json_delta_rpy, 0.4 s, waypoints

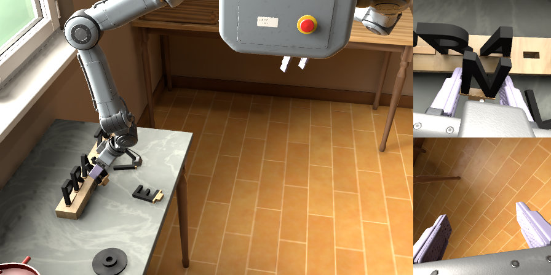R 534 -38 1028, 0 27 -96, 71 -68 -19, 94. L -46 584 884, 2 58 -81, 99 -12 -7, 55. Base. Camera -1203 -28 1961, 78 16 -60, 19 -98 -1

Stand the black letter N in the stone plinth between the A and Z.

{"right": {"position": {"x": -0.1, "y": -0.3, "z": -0.1}}, "left": {"position": {"x": 74.7, "y": 18.5, "z": 19.0}, "rotation": {"roll": 24.5, "pitch": -5.3, "yaw": 3.2}, "grip": 0.48}}
